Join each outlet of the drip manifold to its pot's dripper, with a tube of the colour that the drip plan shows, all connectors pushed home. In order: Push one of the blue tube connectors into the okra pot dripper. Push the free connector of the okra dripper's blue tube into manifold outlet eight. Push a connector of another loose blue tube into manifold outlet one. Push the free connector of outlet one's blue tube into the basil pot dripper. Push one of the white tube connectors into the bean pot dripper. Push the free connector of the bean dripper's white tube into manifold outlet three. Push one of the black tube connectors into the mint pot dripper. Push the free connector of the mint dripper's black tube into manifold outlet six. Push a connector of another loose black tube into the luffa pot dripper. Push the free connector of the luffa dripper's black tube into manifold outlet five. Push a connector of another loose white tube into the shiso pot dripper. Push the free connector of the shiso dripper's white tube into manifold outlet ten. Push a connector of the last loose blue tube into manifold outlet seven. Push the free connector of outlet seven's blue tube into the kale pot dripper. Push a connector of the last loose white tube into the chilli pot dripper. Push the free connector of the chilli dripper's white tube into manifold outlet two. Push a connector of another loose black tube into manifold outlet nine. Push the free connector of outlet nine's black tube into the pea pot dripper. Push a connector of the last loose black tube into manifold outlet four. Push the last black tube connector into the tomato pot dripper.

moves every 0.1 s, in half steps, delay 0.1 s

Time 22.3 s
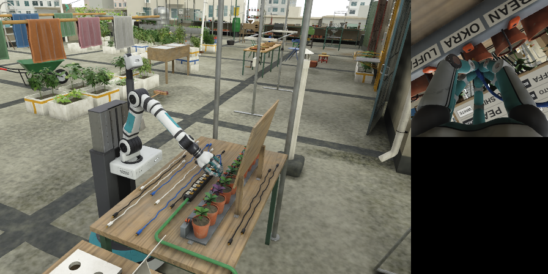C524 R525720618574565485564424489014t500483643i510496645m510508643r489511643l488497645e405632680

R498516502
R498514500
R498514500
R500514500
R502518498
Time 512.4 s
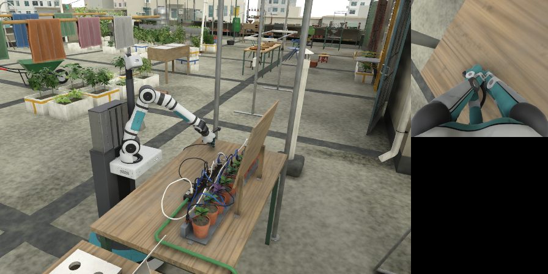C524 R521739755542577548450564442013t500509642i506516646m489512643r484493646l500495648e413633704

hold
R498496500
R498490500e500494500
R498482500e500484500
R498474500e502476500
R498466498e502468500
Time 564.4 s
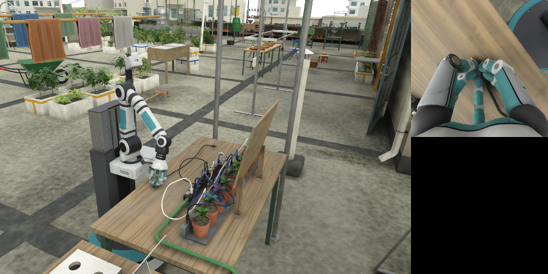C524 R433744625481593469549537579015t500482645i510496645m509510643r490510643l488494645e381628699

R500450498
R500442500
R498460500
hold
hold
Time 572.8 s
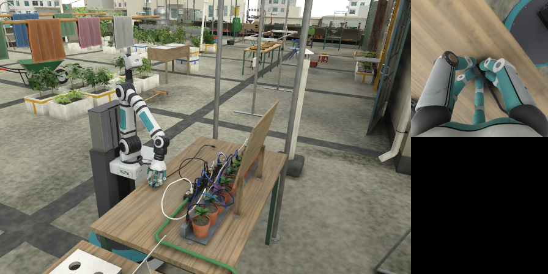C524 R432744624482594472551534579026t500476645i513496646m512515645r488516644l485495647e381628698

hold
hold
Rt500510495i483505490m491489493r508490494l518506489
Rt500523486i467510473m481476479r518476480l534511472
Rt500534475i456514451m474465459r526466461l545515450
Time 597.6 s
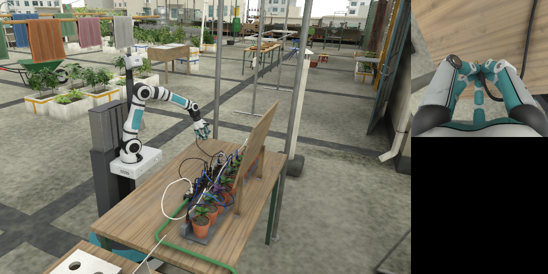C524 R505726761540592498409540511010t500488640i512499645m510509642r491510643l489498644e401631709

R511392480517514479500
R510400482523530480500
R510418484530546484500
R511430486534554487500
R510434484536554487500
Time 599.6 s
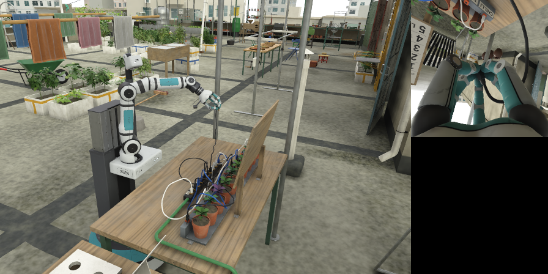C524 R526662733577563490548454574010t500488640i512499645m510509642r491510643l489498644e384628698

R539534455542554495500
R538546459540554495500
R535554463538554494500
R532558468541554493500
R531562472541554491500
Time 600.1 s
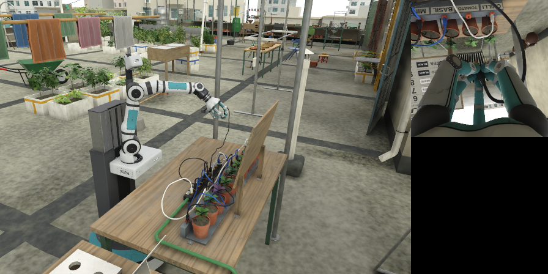C524 R536674721571566477570432521010t500488640i512499645m510509642r491510643l489498644e394629701

R530566474539554490500
R530570476535552491500
R532582476523538497500
R537594473509524506500
R538604476501514513500
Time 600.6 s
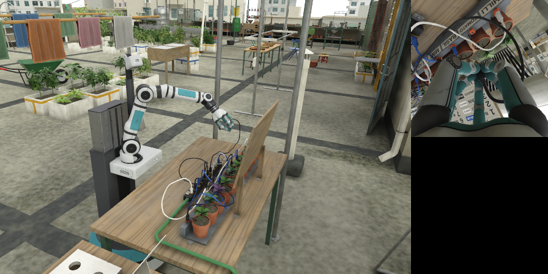C524 R546694714562571467565430471010t500488640i512499645m510509642r491510643l489498644e408632705

R538606478497508514500
R538588478
R538566478500500502500
R542538479
R546520476
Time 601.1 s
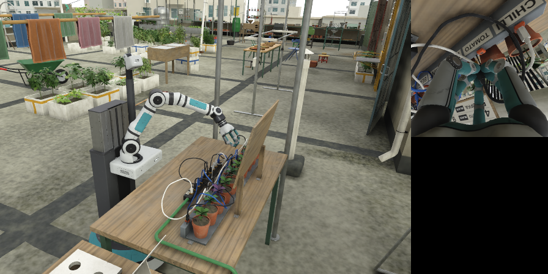C524 R557718708554575463569435468010t500488640i512499645m510509642r491510643l489498644e426640708

R544504479
R533496483
R517492489
hold
hold
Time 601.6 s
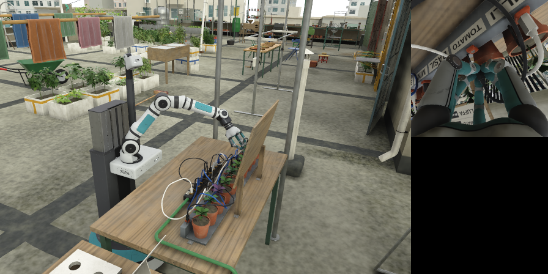C524 R566720704555575464569435468010t500488640i512499645m510509642r491510643l489498644e435646707

hold
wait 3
R496496501
hold
hold
hold
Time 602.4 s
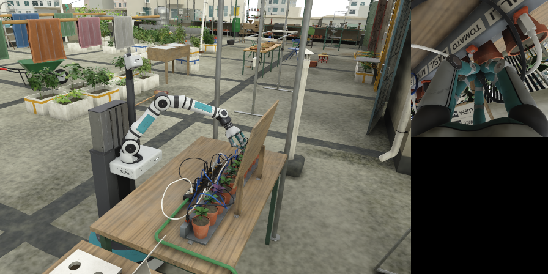C524 R566719704555575464568435468010t500488640i512499645m510509642r491510643l489498644e434645708

R498512500
R500522500
R500524500500500502500
R498516500
R496514499
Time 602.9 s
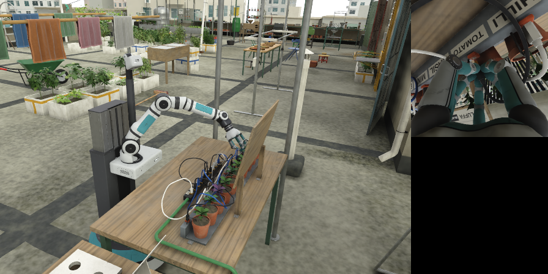C524 R566724705554576463569435468010t500488640i512499645m510509642r491510643l489498644e436647708

R496512499
R498510498
R500510498
R500510498
hold
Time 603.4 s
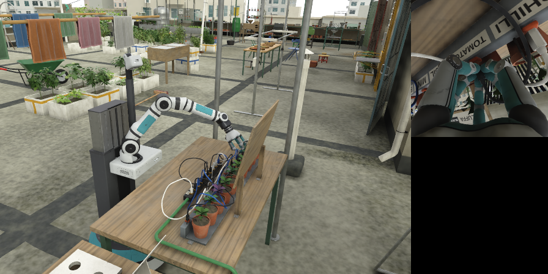C524 R566726705554575463569435468010t500488640i512500644m510510642r491510643l489498644e437647708

hold
R501520496
R505532495
R506536493
R508542492
R510550490
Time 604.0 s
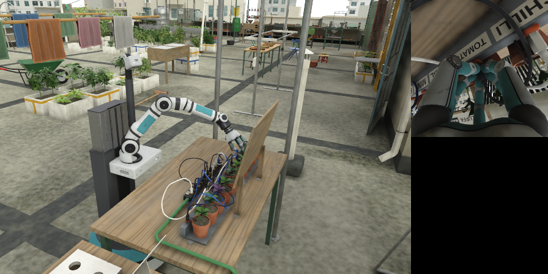C524 R566727705555575463568434469010t500489639i512500644m510510642r492511643l489499644e438648708

R512556490
R513556489
R513556489r524466458l544508452
hold
hold
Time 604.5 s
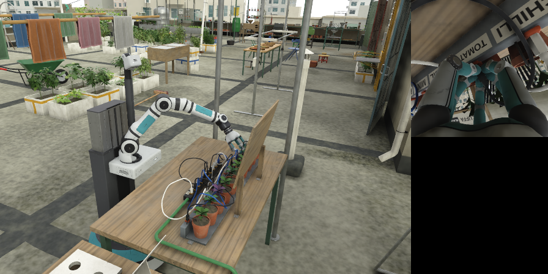C524 R566728705556574462568433469010t500490638i512501644m510510643r492512643l489501643e438648709

R504532493
R495514497t500522484i457510453m473468459r524466459l543508454
R494510499t500514491i466507468m479475473r518473473l533506470
R495510497t500497502i490500492m492494494r505492494l509499493
Rt500485507i511493501m504510503r494508502l488493502
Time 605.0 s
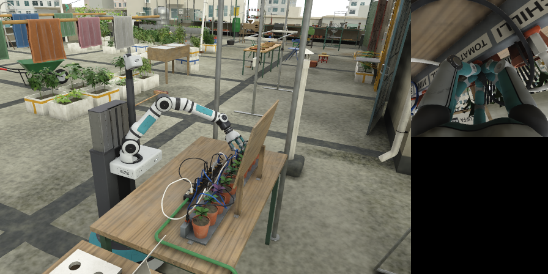C524 R566728705555575463569434469011t500489639i513500644m511511643r492512643l488500644e437647708

Rt500482508i514492502m506512504r492511504l484491503
Rt500481508i515491503m506514504r491512504l483490504
Rt500478509i510494502m506512503r490512504l484491503
Rt500475510i503498501m504509502r489512505l488493503
Rt500473510i499500500m504507502r488512505l490494503
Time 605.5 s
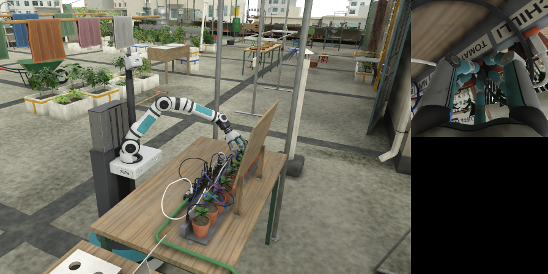C524 R565728705555575463569434469025t500486640i527491647m515522646r490518643l475493645e437647708

R499504494t500471510r487511505l491494503
R499498494503502503500t500469511r486511506
R500484490509498506500t500503499r486509505l493495503
R498476489516494512500t500513497r485509505l494495504
R498470489519494515500t500515496r485508505
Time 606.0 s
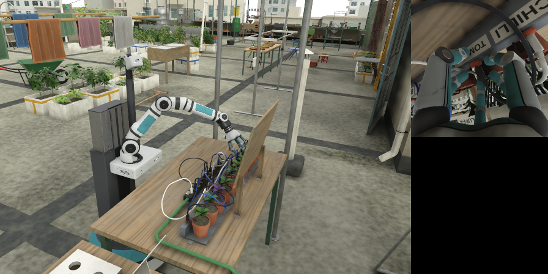C524 R565726706553578467571438467046t500461650i526491646m516523647r488523645l470489647e436647708

R500470492519494515500i499501500m500499500r490503504l500501500
R500474492512496509500t500506499i496502500m497495499r497498502l507504498
Rt500506500m496495499r500496501l510506498
R497494495i495501500m496495500r502494500
Rt500505500i495501500m496496500r502494500l507503499
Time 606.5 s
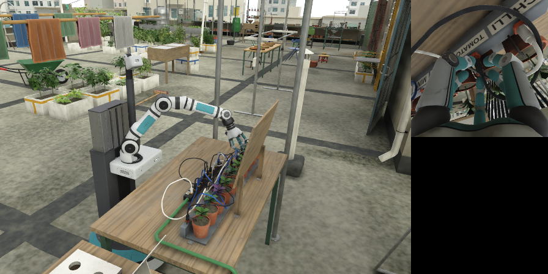C524 R565722705547586478578448464031t500476647i522493647m514519647r487519647l474492647e437647705

Rt500506500i495501500m496496500r503495500l506502499
Rt500506500i495502500m496496500r503495500l506502500
Rt500506500i495502500m496496500r504495500l505501500
Rt500506500i495502500m496496500r504495500l505501500
Rt500506500i495502500m496495500r504495500l506502500
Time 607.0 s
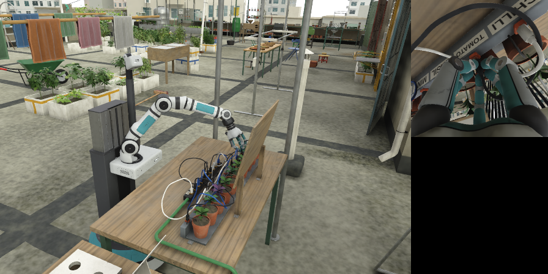C524 R565722705547586478578448464016t500485647i516495647m510513647r491513648l482494647e437647705

Rt500506500i495502500m496495500r501498499l505502500
Rt500501499i494502499m496495499l505502499
Ri494502499m499499498l506502499
Ri499500499
Rt500511495i488504493m491488492r509489493l511503494
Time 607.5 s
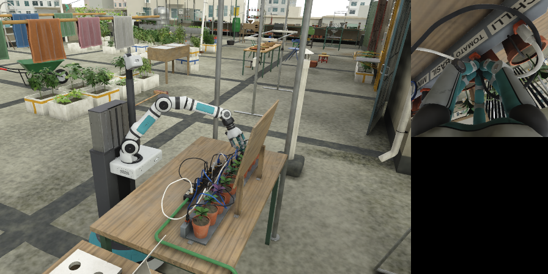C524 R565722705547586478578448464013t500486647i511496648m508511648r490512648l487496647e437647705

Rt500526484i469510474m479471474r521472474l530510475
Rt500531478i462512464m475465464r525466464l536512465
hold
Rl535511467
R498506498t500527479i464511466
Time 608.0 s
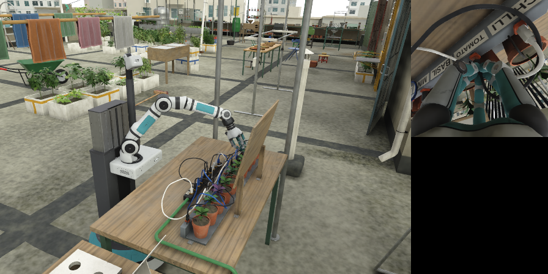C524 R565722705546586478578449464007t500490646i510498646m507509647r491510647l489497646e437647705

R498516498
R500526498t500530475i461512460m474464458r527465459l538512462
R500536498t500533471i458512453m472461451r529463452l541513455
R501542496t500535468i456512447m471459444r530461445l543513450
R503548497
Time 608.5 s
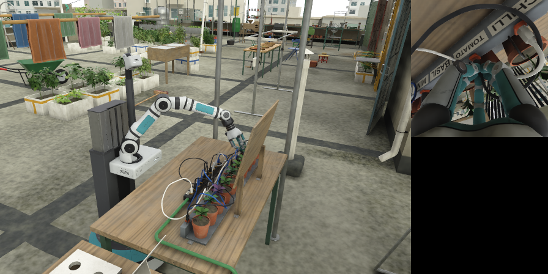C524 R565723705548585478577447464007t500492645i509499645m506511647r491510647l490497645e437647705

R505552495l543513450
R506550493
R506552493
hold
hold
R505532495
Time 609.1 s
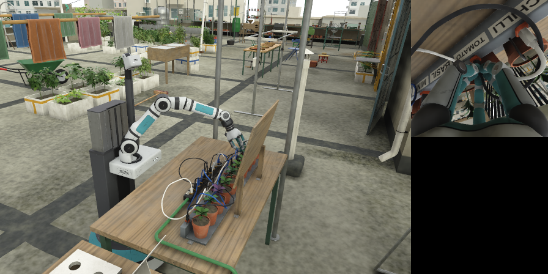C524 R565724705549584477576446464007t500492645i509499645m506511647r491510647l490497645e438647705

R503516495t500533469i457512448m472459445r530461446l542513451
R501510496t500524480i466509466m478467463r524469464l533510467
R498508498t500501495i491501490m494490489r509491489l509503491
R497504497t500484501i513494500m507509499r495509499l488496501
R494500499t500481502i517493501m510512500r493513500l484495502
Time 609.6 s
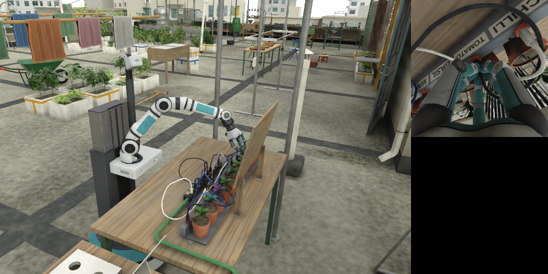C524 R565724705547585477577448464009t500490644i510498644m507510645r490510646l489496644e438647705

R489484502t500481504i518493503m511514502r492514502l483495503
R485468505t500492502i511496502m509512502r492513502l490497502
R475454509t500499501i503499501m506509502r495507502l497499501
R466446513t500502500r500500501
R457434517t500502500r502497500l501501500
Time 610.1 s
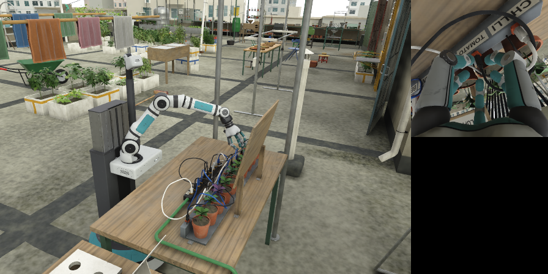C524 R560716707547586478578448464044t500472647i527492646m519526647r482525647l474491647e432643705

R454426521i499500500m500501500
R454426521i499500500m497496500
R459436518m496495500l501500500
R473460510r500499500
hold
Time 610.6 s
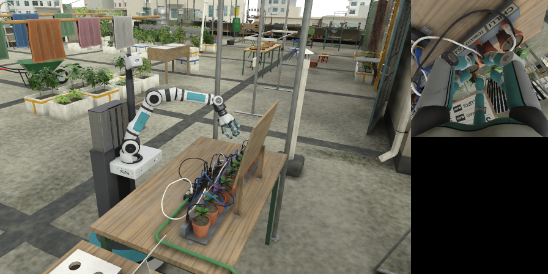C524 R551700712547585478577448464039t500474647i525492646m517524647r484522646l474492647e422638705

hold
hold
R489468504500496498500
R477436511501492496500t500498500i502500500m501501499r499501500l498500500
R460412524503488495500t500495500i505498500m503504499r497504500l495499500
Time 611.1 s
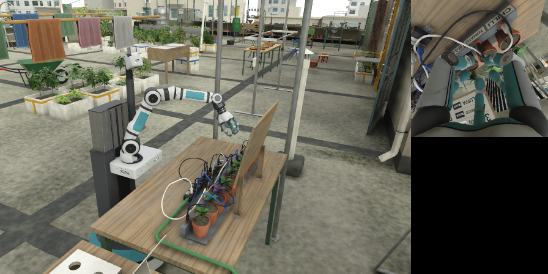C524 R549695713548585479578448465038t500474647i525492646m516522647r484522646l475492647e420637705

R446410539504486493500t500492500i508497500m505507500r495507500l492497500
R432428559502484492500t500490500i510497500m506509500r494509500l490496500
R422456575501484494500t500489500i511496500m507509500r493510500l489496500
R418480584501484494500t500488500i512496500m507509500r493510500l488496500
R419494587503484495500t500488500i512496500m507510500r493510500l488496500
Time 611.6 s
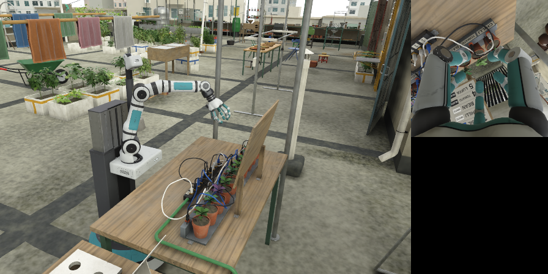C524 R533678728555582488579443475062t500461647i537488646m523531646r477531646l463488647e403631703

R431494573503488495500t500488500i512496500m507510500r493510500l488496500
R447486554503490497500t500489500i512496500m507510500r493510500l488496500
R469488528t500489500i512496500m507510500r493510500l488496500
R489496506500498500500t500489500i512496500m508510500r492510500l488496500
Rt500488500i511496500m508510500r492510500l489497500
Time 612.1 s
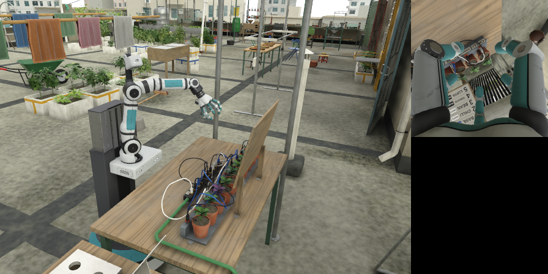C524 R519676743559580494578441481096t500443647i554482647m533545647r467545647l446482647e391628701

R500498498t500488500i511497500m507510500r493510500l489497500
Rt500488500i511497500m507510500r493510500l489497500
Rt500489500i512496500m507510500r493510500l488496500
Rt500489500i512496500m507510500r493510500l488496500
Rt500488500i511496500m507510500r493509500l488496500
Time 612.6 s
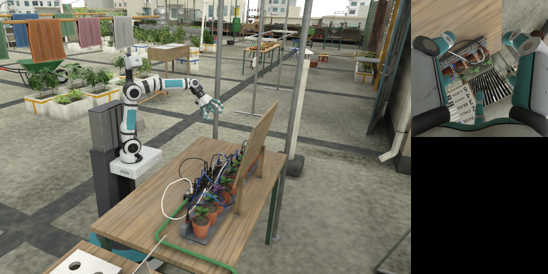C524 R519676743559580494578441482133t500426647i571477647m544560647r456560647l430477647e391628701

Rt500488500i511496500m507510500r493509500l489496500
Rt500490500i510497500m506508500r494508500l490497500
hold
Rl498499500
hold
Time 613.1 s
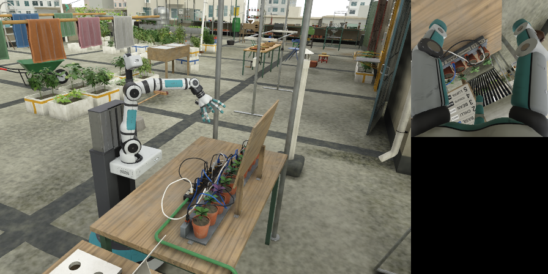C524 R519676743559580494578441482158t500410647i586472647m553573647r447573647l414472647e391628701

hold
hold
hold
hold
hold
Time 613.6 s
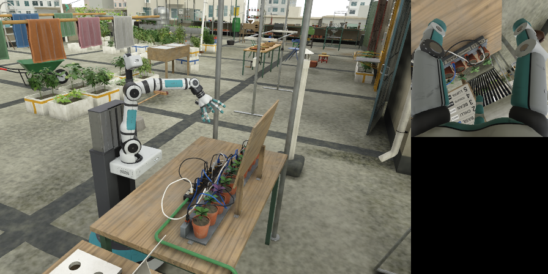C524 R519676743559580494578441482158t500410647i586472647m553573647r447573647l415472647e391628701

hold
hold
hold
hold
hold
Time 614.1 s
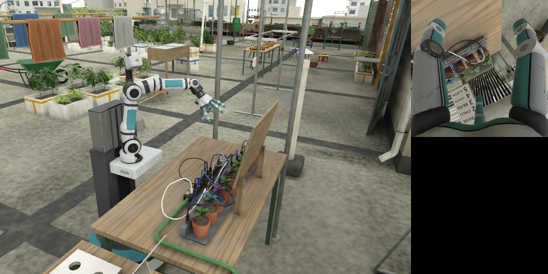C524 R519676743559580494578441482158t500410647i586472647m553573647r447573647l415472647e391628701

done
